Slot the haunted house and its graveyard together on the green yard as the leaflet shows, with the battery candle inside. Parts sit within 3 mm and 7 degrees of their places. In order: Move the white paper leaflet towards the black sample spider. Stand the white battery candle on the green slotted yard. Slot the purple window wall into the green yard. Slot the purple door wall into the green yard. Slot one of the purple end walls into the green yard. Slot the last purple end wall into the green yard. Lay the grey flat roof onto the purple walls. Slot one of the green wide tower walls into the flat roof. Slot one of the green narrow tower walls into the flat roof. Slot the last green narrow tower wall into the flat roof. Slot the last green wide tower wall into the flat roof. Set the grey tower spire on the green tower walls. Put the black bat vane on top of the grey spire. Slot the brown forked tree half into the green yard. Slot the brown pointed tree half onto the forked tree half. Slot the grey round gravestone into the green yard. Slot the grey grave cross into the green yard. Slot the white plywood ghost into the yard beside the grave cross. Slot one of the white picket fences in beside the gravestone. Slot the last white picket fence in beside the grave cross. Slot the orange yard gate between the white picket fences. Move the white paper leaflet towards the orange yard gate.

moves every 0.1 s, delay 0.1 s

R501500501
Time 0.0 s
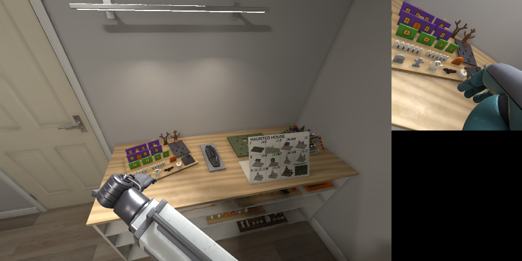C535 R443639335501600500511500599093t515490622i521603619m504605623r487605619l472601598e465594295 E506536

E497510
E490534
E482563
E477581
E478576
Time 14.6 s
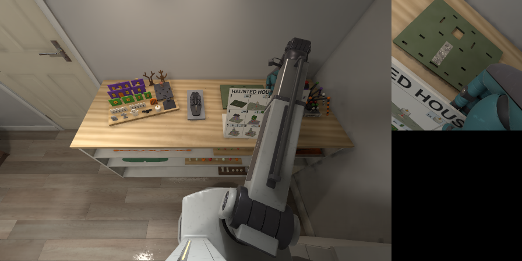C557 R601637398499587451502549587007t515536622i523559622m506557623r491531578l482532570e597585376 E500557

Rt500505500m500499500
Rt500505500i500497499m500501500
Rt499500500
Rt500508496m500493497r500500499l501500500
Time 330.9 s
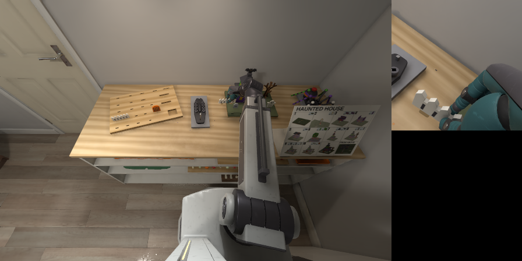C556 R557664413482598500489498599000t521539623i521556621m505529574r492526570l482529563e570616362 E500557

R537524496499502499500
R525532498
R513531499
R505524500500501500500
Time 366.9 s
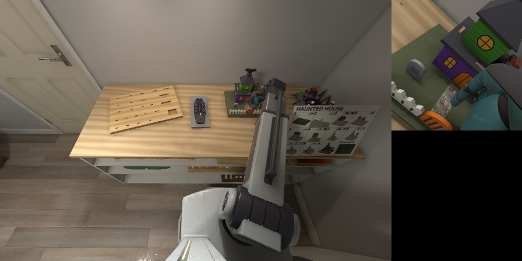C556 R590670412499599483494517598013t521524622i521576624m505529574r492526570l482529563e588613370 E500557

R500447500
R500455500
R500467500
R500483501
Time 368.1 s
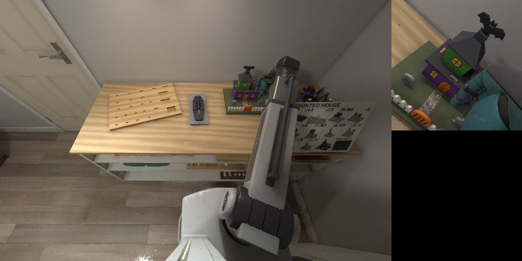C558 R592649400499599483495517598013t521524622i521576624m505529574r492526570l482529563e589597358 E500557

B465487499
B479492500
hold
R499502504499500500500
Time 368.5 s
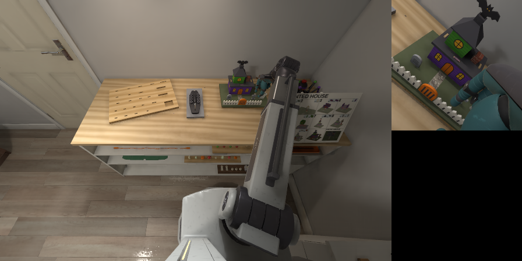C557 R592651413499599483493517598013t521524622i521576624m505529574r492526570l482529563e590601372 E500557

hold
hold
hold
hold
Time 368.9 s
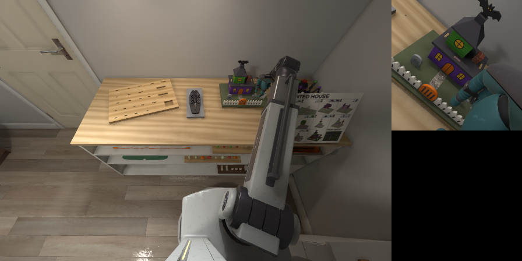C557 R587651411499599483493517598013t521524622i521576624m505529574r492526570l482529563e585600369 E500557

hold
Rt494494499i503502499m500511526r499505508l500502505
Rt494491499i503505499m501544547
Rt495489500i502507500m501545541
Rt498489500i501509500m501537520r500501501l501501502
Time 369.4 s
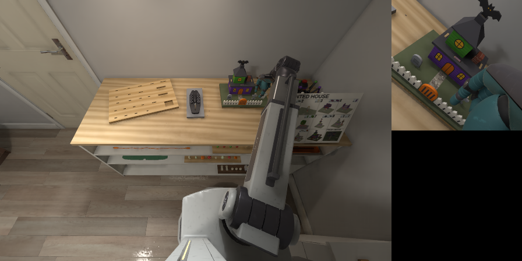C557 R587651411499598483493517598033t516518622i523579623m505553612r491530577l482530568e585600369 E500557

Rt499489500i500509499m501525505r500501500l500501502
Rt500489500i500510499m500520502
Rt500489500i500510498m500518501
Rt500488500i500510498m500515500l500501501
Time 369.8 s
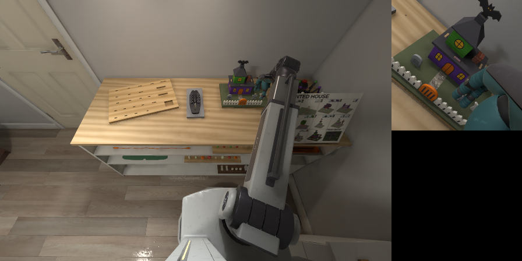C557 R587651411499598483493517598071t515504622i524591622m506589623r491532578l482531569e585600369 E500557

Rt500488500i500510497m500512500l500501501
Rt500494500i500504499m500505500
R500492500t500508500i500494502m500492500
R500480500t500511500i500489503m500488500
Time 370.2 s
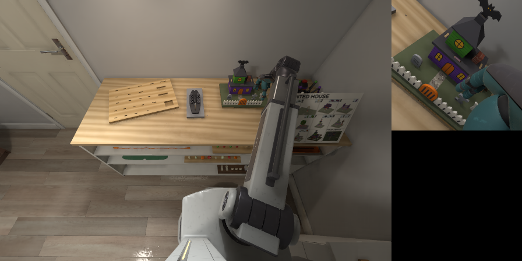C557 R586651411499598483493517598093t515493622i524600620m506602623r491532578l482532570e585600369 E500557

R502467501t500511500i500489502m500488500
R505458502t500509500i500490501m500490500
R519463503497500500500t500510500i500496500m500495500
R539476505494500499500i500495500m500495500
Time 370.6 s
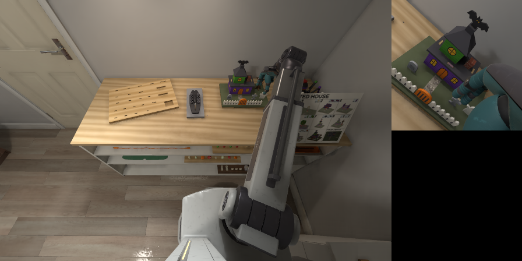C557 R588637411499598483493517598065t515507622i524586623m506586623r491532578l482532570e587587371 E500557

R555488506493501499500t500499500m500498500
R559493504493501499500t500508499i499491500m500492499r500499496l501500498
R559494501492501499500t500498500i500499500m500499500r500499500l501500501
R559494498492501499500t500501500
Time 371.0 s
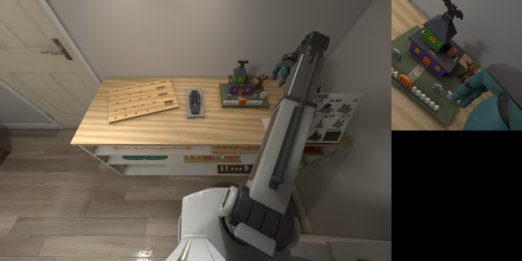C557 R610632412500596473494527596051t515514622i523580623m506580623r491531577l482532569e607581379 E500557

R559495495492501499500r500500501
R558495491492500499500l500501501
R558494488492500498500
R556494485492501498500
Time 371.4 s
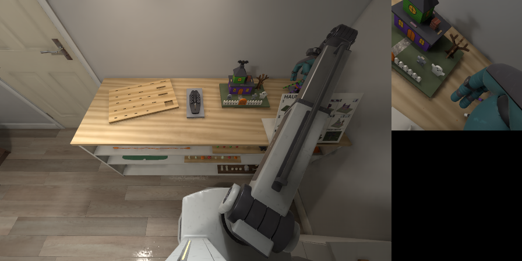C557 R631630410500593464495536593055t515513622i524582623m506583623r491531579l482532570e624578382 E500557

R553495483492501499500
R550495481493501499500
R539499484495500499500
R525506489496500499500
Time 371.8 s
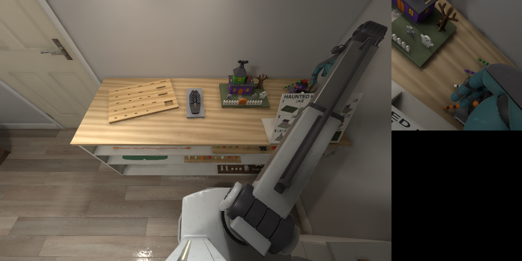C557 R656627402501588453497547588055t515513622i524582623m506583623r491531579l482532570e647575381 E500557

R513510494
R504510499
R500506501
R499503501
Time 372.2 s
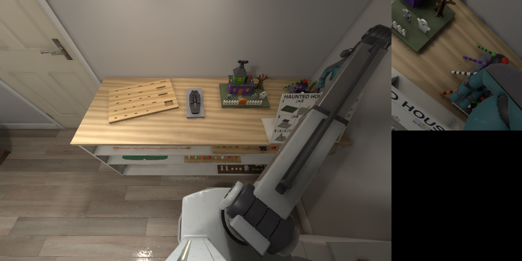C557 R661631399501587451497549587055t515513622i524582623m506583623r491531579l482532570e650578381 E500557

hold
hold
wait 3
R499499501
hold
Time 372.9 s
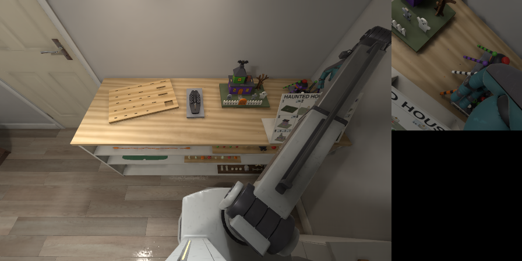C557 R661631399501587451497549587055t515513622i524582623m506583623r491531579l482532570e650578381 E500557

hold
R499501500
R499507497
R500513494
R500516493
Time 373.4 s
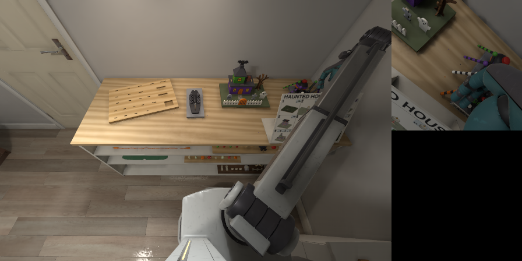C557 R661633398501587451497549587055t515513622i524582623m506583623r491531579l482532570e649581380 E500557

R500516492
R500516492
R500515493
R500509496
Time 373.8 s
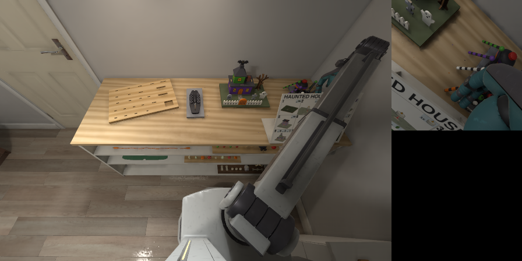C557 R661640395501587451497549587055t515513622i524582623m506583623r491531579l482532570e649587376 E500557

hold
hold
hold
Rt500504500i500495500m500496500
Rt500505500i500494500m500495500
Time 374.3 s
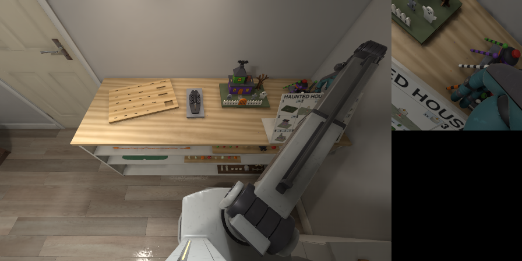C557 R661641394501587451497549587054t515513622i524581623m506582623r491531579l482532570e649587376 E500557

Ri500494500m500495500
Ri500495500m500495500
Ri500495500m500495500
Rt500501500i500496500m500495500
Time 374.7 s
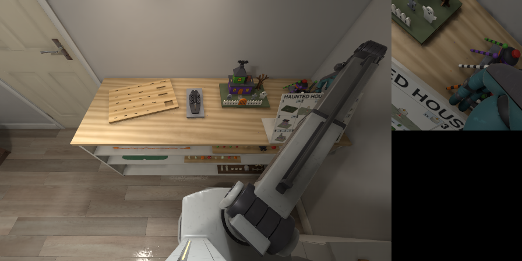C557 R661641394501587451497549587042t516518622i524574623m506575623r491531579l482532570e649587376 E500557

Rt499502500i500496500m500495500
Rt499504500i500496500m500495500
Rt500505500i500496500m500495500
Rt500506500i500496500m500495500
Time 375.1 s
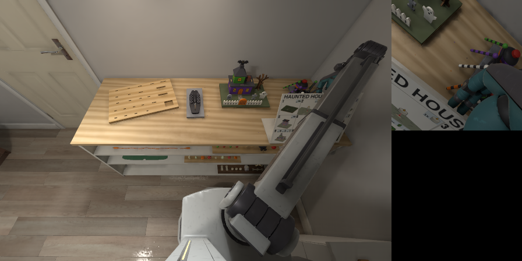C557 R661641394501587451497549587033t515521622i524569623m506569623r491531579l482532570e649587376 E500557

Rt500506500i500496500m500495500
Rt500506500i500496500m500495500
Rt500506500i500496500m500495500
Rt500506500i500495500m500495500
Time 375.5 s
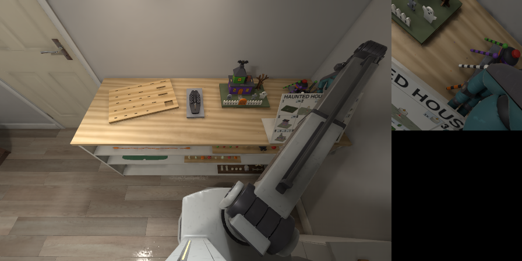C557 R661641394501587451497549587020t515528622i524564623m506562623r491531579l482532570e649587376 E500557

Rt500506499i500495499m500495500
Rt500506500i500496499m500495500
Rt500505500i500497500m500495500
Rt500504500i500500501m500495500
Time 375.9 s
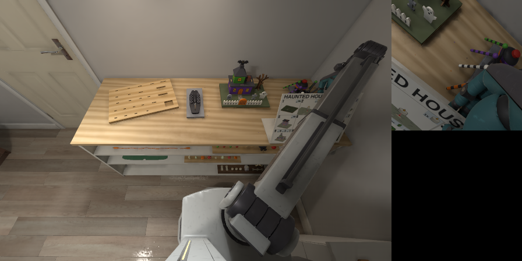C557 R661641394501587451497549587007t515535622i524558622m506556623r491531579l482532570e649587376 E500557

Rt500505500m500495500
Rt500505500i500498500m500498500
Rt500505500i500495499m500500499
Rt500500499
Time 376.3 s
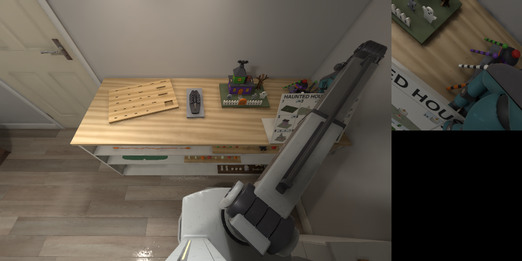C557 R661641394501587451497549587002t515539623i524556622m506554624r491531579l482532570e649587376 E500557

Ri500495499
Rt501511495i499497499m500493497r500500498l501500499
Rt502521491i498494498m499489495r500499496l501499496
Rt503527487i497490496m499486493r500499496l502499496
Rr500499496l502499496
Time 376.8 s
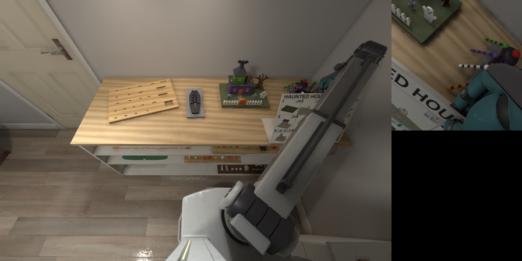C557 R661641394501587451497549587000t515541621i523554621m504553623r491531576l482531567e649587376 E500557

Rt504525488r500499496l502500496
Rr500499496l501499496
Rm504486493r500499496l501499496
Rr500499496l501499496
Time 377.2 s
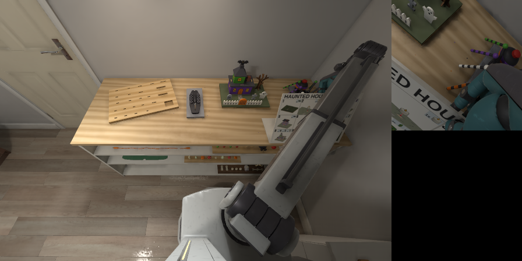C557 R661641394501587451497549587000t514541622i523553621m502553623r492529572l484530562e649587376 E500557

Ri498490496r500499496
Rr500499496l500500498
Rt504524488r500499496
hold
Rr500500497l500501499
